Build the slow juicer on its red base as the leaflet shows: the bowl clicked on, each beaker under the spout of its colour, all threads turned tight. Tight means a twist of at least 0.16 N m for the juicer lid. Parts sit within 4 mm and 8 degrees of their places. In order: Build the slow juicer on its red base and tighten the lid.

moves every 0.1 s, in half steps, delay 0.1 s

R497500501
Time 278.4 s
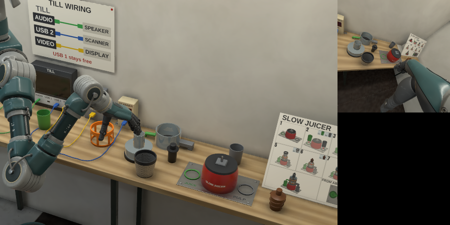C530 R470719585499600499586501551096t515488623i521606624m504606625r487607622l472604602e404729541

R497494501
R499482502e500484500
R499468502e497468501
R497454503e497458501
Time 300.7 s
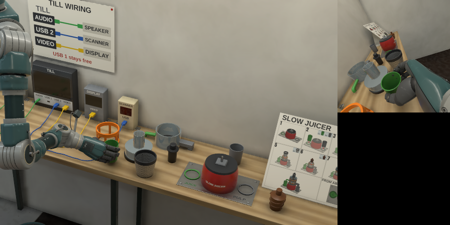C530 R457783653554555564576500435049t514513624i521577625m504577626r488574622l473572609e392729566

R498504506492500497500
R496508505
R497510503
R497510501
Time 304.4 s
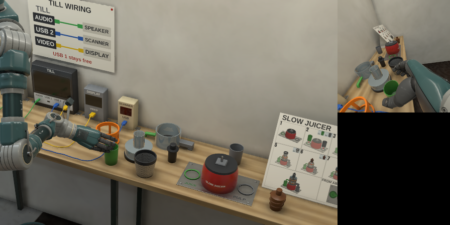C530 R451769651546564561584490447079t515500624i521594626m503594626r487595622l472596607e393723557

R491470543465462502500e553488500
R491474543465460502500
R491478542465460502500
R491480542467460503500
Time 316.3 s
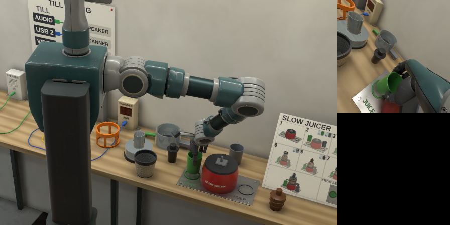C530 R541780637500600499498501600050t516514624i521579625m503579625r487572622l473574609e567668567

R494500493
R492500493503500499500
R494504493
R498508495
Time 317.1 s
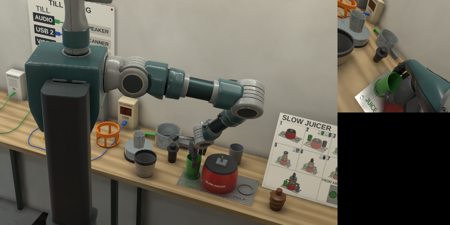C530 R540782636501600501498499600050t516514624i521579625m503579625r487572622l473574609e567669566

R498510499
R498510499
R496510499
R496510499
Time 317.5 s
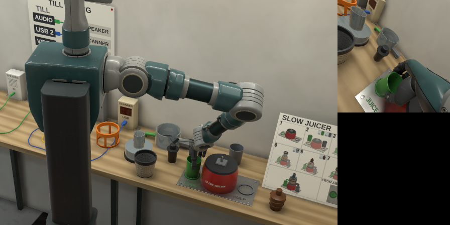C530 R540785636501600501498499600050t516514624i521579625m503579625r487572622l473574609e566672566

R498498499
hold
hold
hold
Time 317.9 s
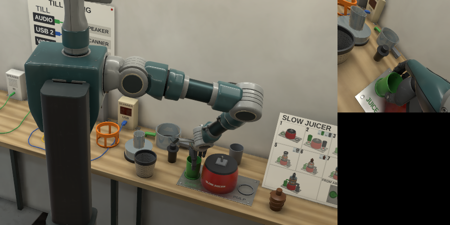C530 R540785636501600501498499600050t515514624i521579625m503579625r487572622l473574609e566672566

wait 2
R496498499t500512499i499494500m501494499
Rt500503500i500499500m500499500
Rt500499500i500501500m500501500r500501500l500501500
Rt500499500i500501500m500501500r500502500l500502500
R498498499t500498500i500502500m500502500r500503500l500503500
Rt500498500i500503500m500502500r500503500l500503500
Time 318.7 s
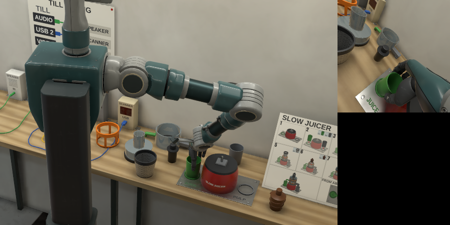C530 R540784636501600501498499600054t515512624i521580626m504581626r487573622l473575609e566672566

Rt500494500i500506500m500506500r500509500l500509500
Rt500490500i500511500m500511500r500516500l500517498
Rr500516500
hold
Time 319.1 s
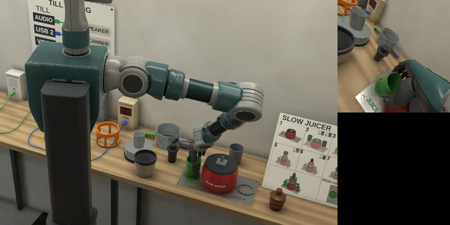C530 R540784636501600501498499600070t515504625i521590626m504589626r487586622l472589608e566672566

R498494499
R498476499
R500454500500502500500t500498500i500502500m500502500r500502500l500502499
R517434511500514500500
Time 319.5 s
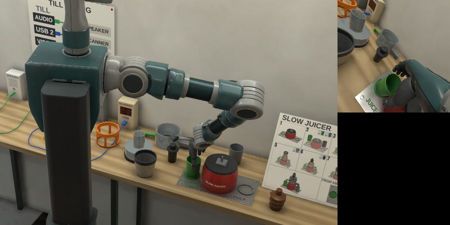C530 R540781636501600501499499600077t515501624i521592626m504593626r487593622l472594607e567670566

R539428523500530500500
R563440538500546500500l500501500
R580458550499558502500
R589476554499564502500
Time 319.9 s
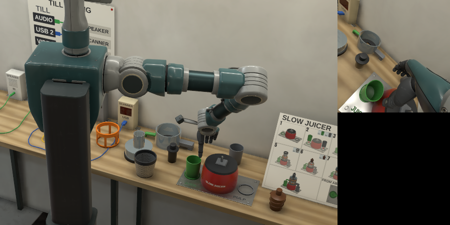C530 R550768642501600501524499597080t515499624i521594626m504594626r487594622l472596606e568658568

R591486555500566500500
R591494555500566500500
R589502554500564500500
R584514550500562500500
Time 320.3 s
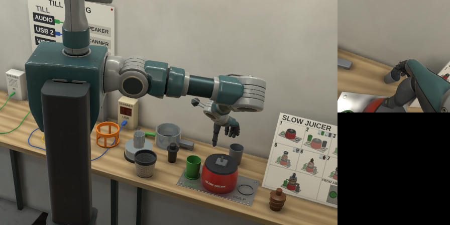C530 R570766654500600500567500575080t515499624i521594626m504594626r487594622l472596607e567666569

R575526545501556498500
R550534531501540498500
R526534516501522498500
R511520506501510498500
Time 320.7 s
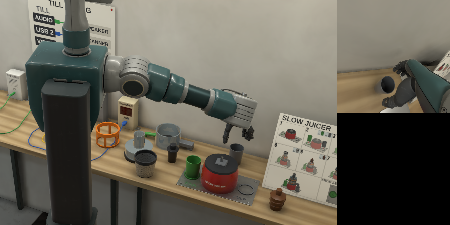C530 R584772662499600500588500547080t515499624i521594626m504594626r487594622l472596607e563684575

R503506499
hold
hold
R501512498
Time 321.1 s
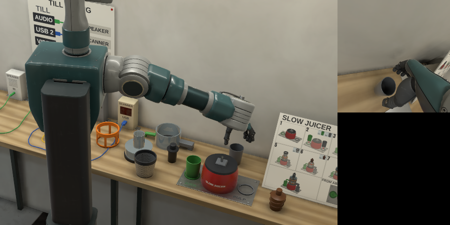C530 R585774663500600500589500545080t515499624i521594626m504594626r487594622l472596607e562688576

R503526499
R503536497
R501538498t500503500i500498500m500498500r501498500
R499534497t500508500i500493500m500492500r501493500l500496502
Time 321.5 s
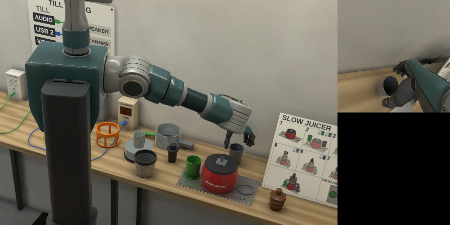C530 R586780663500600500589500545080t515499624i521594626m504594626r487594622l472596607e560691577

R496526499t500512500i500489500m500488500r500489500l500492503
R496512499t500512500i500489500m500488500r500489500l500492502
R496504499t500511500i500489500m500488500r500489500l500489501
R499498497t500510500i500489500m500488500r500488500l500488500
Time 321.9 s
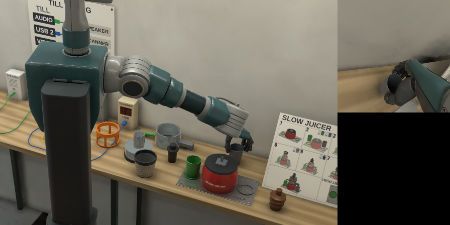C530 R586785663500600500589500545055t515512624i521582626m504581626r488582622l472587609e558695578

Rt500498500m501499500r500492500
Rt500506500i500500499m501499499r500498500
Rt500514498i499498499m501498498
Rt501520497i499496499m500496499
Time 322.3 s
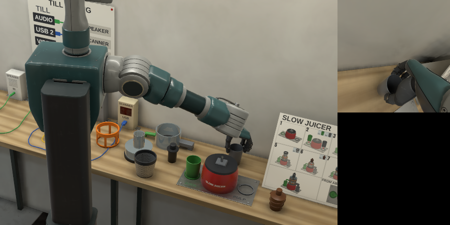C530 R586785663500600500589500545052t515512625i522578625m504579626r488574622l472577609e558695578

Rt501517498i499493500
Rt501517498i500489499m500490499r500497499l500497500
Rm500490498r500496499
hold
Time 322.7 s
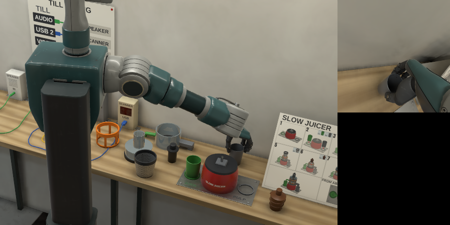C530 R586785663500600500589500545050t516514625i521578626m504580626r488574622l472575609e558695578

Rt500518497r500498500
hold
hold
R499498497
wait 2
R499474497
R499448497
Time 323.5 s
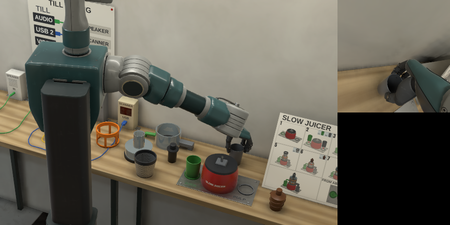C530 R586785663500600500589500545050t516514625i521578626m504579626r487573622l472574609e558695578

R497422497
R497408490500498500500e529430485
R502408465500492500500
R507420434500486500500
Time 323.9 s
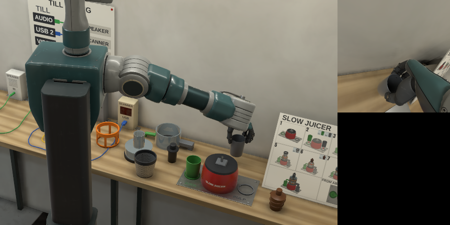C530 R586770662501600500589499545050t516514624i521577626m504579626r487573622l472574609e563685575

R509436412500480500500
R510448402500478500500
R510462397498476499500
R511474395497476501500
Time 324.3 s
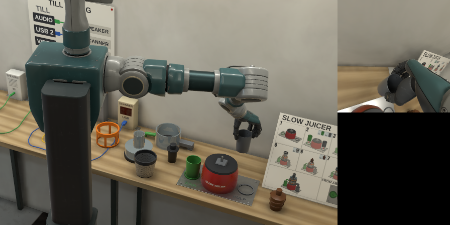C530 R588756646501600501583498556050t516514624i521577626m504579626r487573622l472574609e568653568

R512494392499476502500
R511516395499478502500
R505556421499484502500
R504586455500492500500
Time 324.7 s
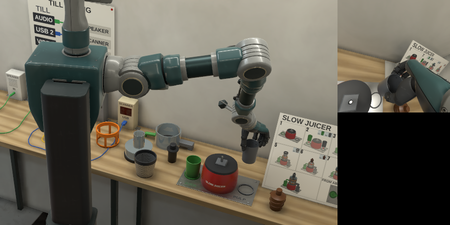C530 R591754624501600501571499570050t516514624i521577626m504579626r487573622l472574609e565636563

R500596483498496499500
R499586497498498499500
R497566501
R496546499
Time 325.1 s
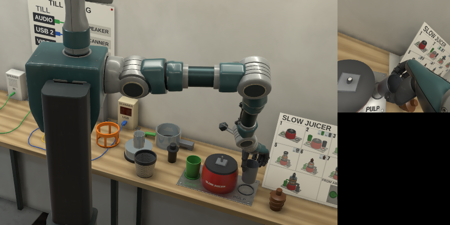C530 R592773618500600500568500573050t516514624i521577626m504579626r487573622l472574609e567651563

R498522499
hold
R498498499
hold
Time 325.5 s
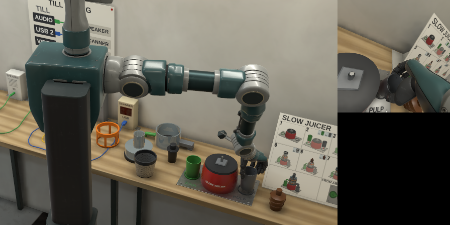C530 R592780618500600500568500573050t516514624i521577626m504579626r487573622l472574609e568657565

hold
R496500499
R497504497501500503500
R497506497
R498508499
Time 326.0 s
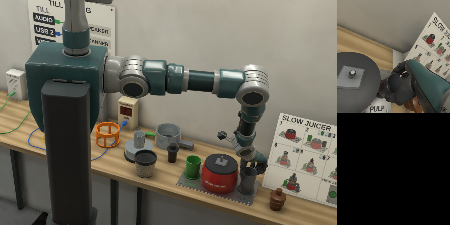C530 R591780618499600500568500573050t516514624i521577626m504579626r487573622l472574609e568657565

R496510501
R498510499
R498508499
R498508499
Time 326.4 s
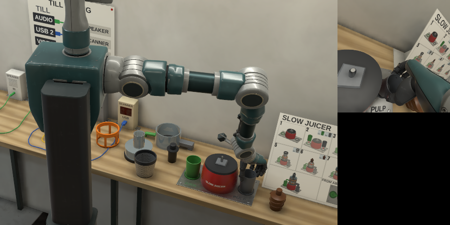C530 R591783618499600500568500573050t516514624i521577626m504579626r487573622l472574609e568659566

R497510501
R498510499t499518497
R498498499
hold
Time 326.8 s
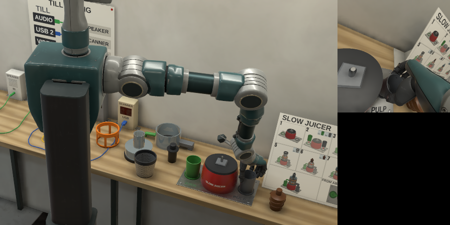C530 R591784618499600501568500573049t515513624i521577626m504579625r487573622l472574609e568660566

hold
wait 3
R496498499t500512498i499495499m500495499
R496496499t500503500i500499500m500499500r500499500
Rt500499500i500501500m500501500r500501500l500501500
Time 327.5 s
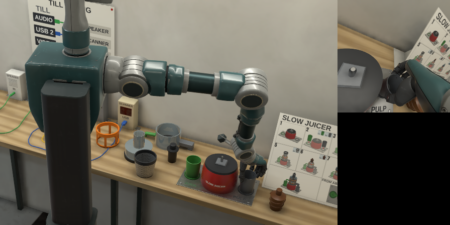C530 R591783618499600500568500573050t515513624i521577625m503579625r487573622l472574609e568660566

Rt500499500i500501500m500501500r500502500l500502500
Rt500499500i500502500m500502500r500503500l500503500
Rt500498500i500503500m500503500r500503500l500503500
Rt500494500i500508500m500506500r500509500l500509500
Rt500490500i500512500m500511500r500516500l500517498
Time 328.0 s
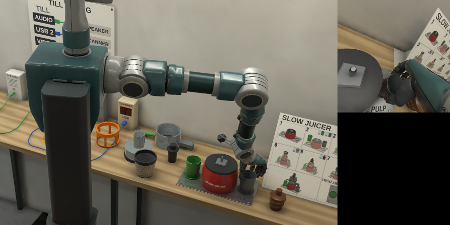C530 R591783618499600500568500573055t515510624i521580626m503582626r487576622l472577609e568660566

Ri500510500r500515500l500515498
Rt500496500m501505500
R497498501
hold
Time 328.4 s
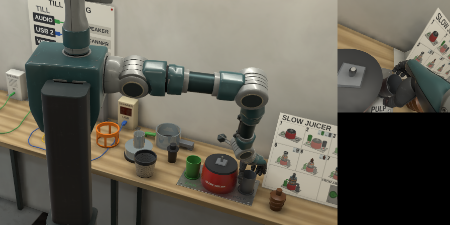C530 R591783618499600500568500573076t515501624i521592626m504592626r487592622l472594607e568660566

R497500501
hold
hold
hold
R496476499
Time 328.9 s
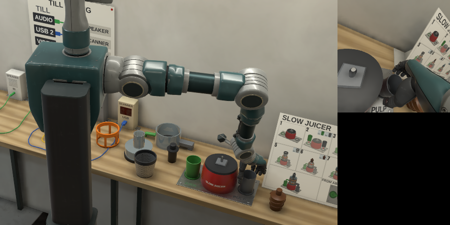C530 R591783618499600500568500573076t515501624i521592626m504592626r487593622l472594607e568660566

R496452501t500497500i500503500m500503500r500503500l500502499
R485430512499504497500t500492500i500509500m500509500r500508500l500506497
R470422525499506497500t500487499i500513499m500514500r500512500l500510495
R449434545500510500500t501484495i500515495m500516496r500516497l500512493
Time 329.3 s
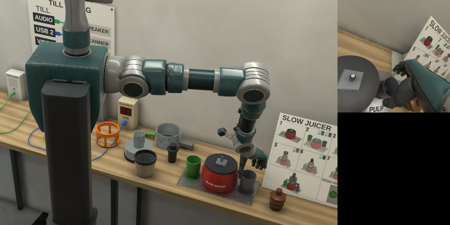C530 R590775619500600500569500572083t515498624i521596626m504596626r487596622l472595607e567653564

R433452561500512500500t501484493i500515492m500516493r500516493l500513492
R423470570500514500500t498488493i500510494m500512493r500513493l499513490
R421478571497516501500t498492496i500508495
R418486572497516501500t498496498i500504497
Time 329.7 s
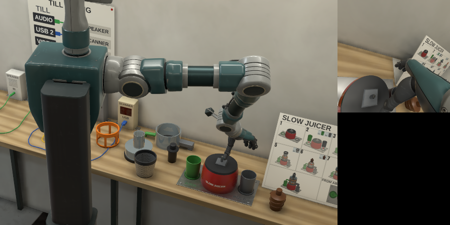C530 R578764631501600500575499566096t515478618i521614620m504616620r487616616l472610599e567650564

R418490572500516500500t501499499
R420494573500516500500t501501499
R420496573500516500500t502501500
R419498575500516500500
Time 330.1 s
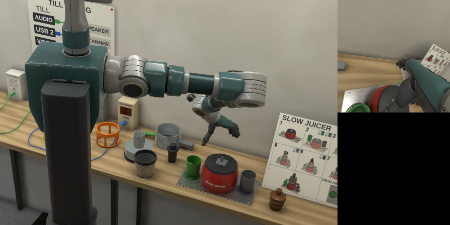C530 R561762647500600499583500556096t514476616i521618617m504618618r487619615l472613596e567665570

R420502573500516500500
R420504573501516498500
R420508573501516498500e454582579
R420510573502516501500
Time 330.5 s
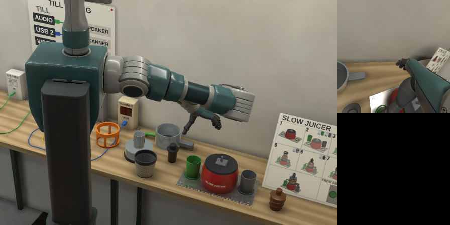C530 R544762663500600499589500546096t515476617i521618617m504618618r487619615l472613596e561686584

R422514574502516501500
R423520572500516500500
R423524570500516500500
R427530565501516498500
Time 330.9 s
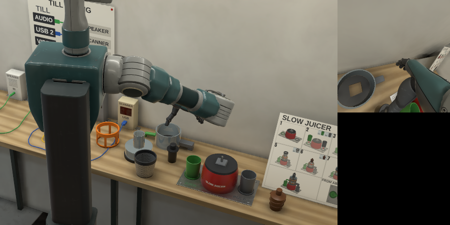C530 R528766679500600499594501535096t515476617i521618617m504618618r487619615l472613596e548701601

R437536556501514498500
R457536537e446520544
R476534519502504501500e468510524
R491520507
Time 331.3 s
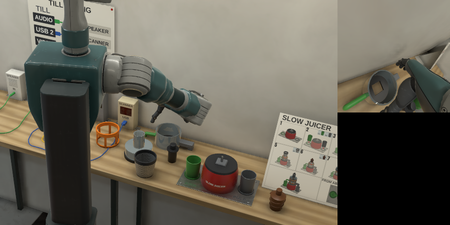C530 R515773691500600499597500526096t515476617i521618617m504618618r487619615l472613596e533709615

hold
hold
hold
hold
R504510499
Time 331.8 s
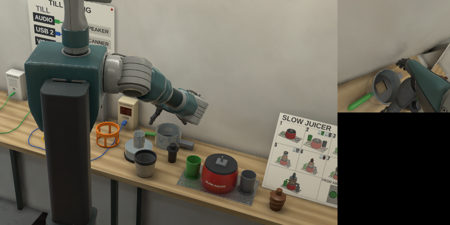C530 R514776692500600500597500525096t515476617i521618617m504618618r487619615l472613596e531709616

R510524502
R508536501
R504540501t500501501i500498502m500498502r500497502l500492506
R500536500t500509505i500492505m500492505r500491505l500486509
